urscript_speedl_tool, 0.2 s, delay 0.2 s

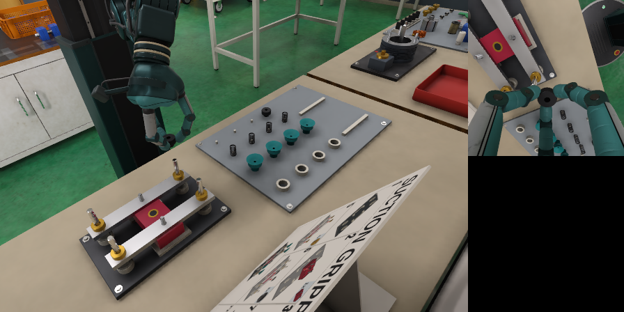R -152 360 477, 0 100 1, 23 -1 97, 22, tips 0 -18 152, 18 10 152, -17 10 152. Base. Camera 1350, -4 66 75, 100 6 0

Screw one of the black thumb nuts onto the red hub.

speedl(in_tool([0.071, -0.151, 0.043, -0.01, 0.00, -0.21]), a=5)
rq_move(243)
set_thumb([0.000, 0.000, 0.000])
set_index([0.000, 0.000, 0.000])
set_middle([0.000, 0.000, 0.000])
set_base([0.000, 0.000, 0.00])
